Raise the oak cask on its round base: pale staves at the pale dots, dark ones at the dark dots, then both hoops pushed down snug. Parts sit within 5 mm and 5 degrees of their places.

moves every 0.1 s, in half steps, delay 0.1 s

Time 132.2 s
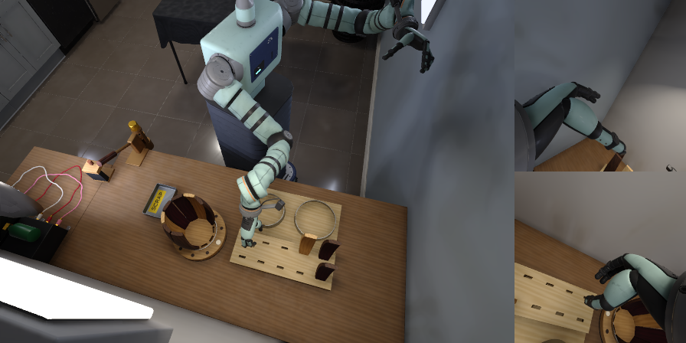C561 R493710306525597504453515413034t512516604i517562606m503563605e507697389 L588627401442522421423516561081t513510603i518411604m503411605e592669507

R607494457493486487500
R607492457493484485500
R607486457495484485500
R605480457495486487500
R602484460496488489500
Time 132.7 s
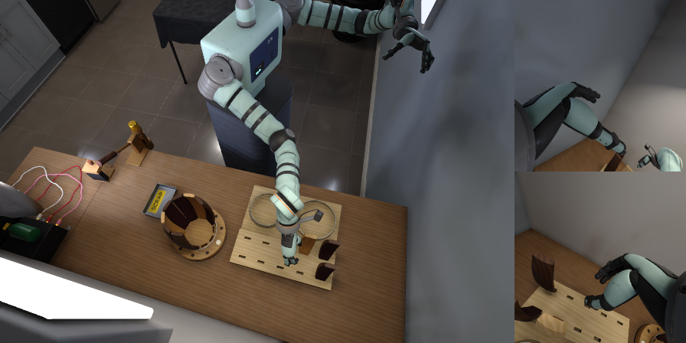C561 R523708293535594504467516407034t512516604i517562606m503563605e507687382 L588627401442522421423516561081t513510603i518411604m503411605e592669507

R597492465496490489500
R573506480
R548514494
R525508501497498497500
hold
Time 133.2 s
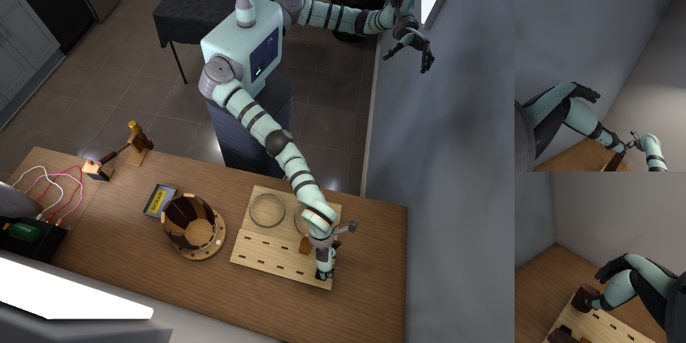C561 R544709286539592504474516405034t512516604i517562606m503563605e504680375 L588627401442522421423516561081t513510603i518411604m503411605e592669507

R499498504
hold
hold
hold
R499522504502500500500
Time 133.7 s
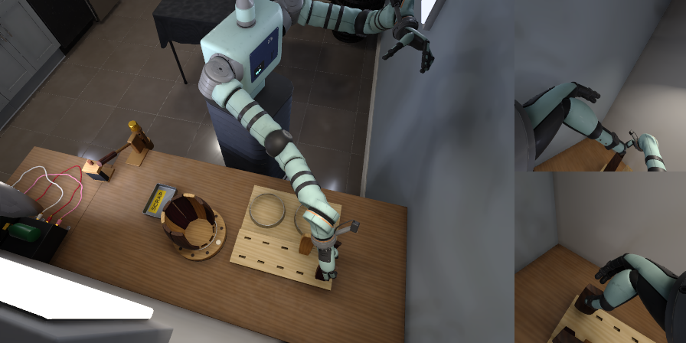C561 R544710286540592504474515405034t512516604i517562606m503563605e504680375 L588627401442522421423516561081t513510603i518411604m503411605e592669507

R499548506504500499500t500503500i500498500m500497500
R499568504506500499500t501505499i500496499m500498499
R498578502506500499500t500503500i500496500m500498500
R497564503504500499500t500504500i500494500m500495500
R497540503504500499500
